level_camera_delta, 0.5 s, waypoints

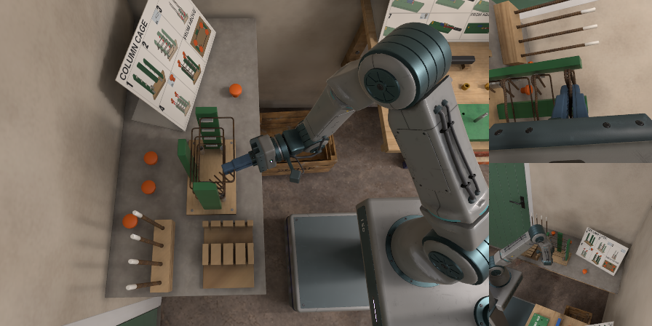R -30 771 240, -93 12 -35, -14 -99 4, 5. Base. Camera 1028, 1 95 31, 100 -2 0

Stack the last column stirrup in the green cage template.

R469506500500500500495 B500500500
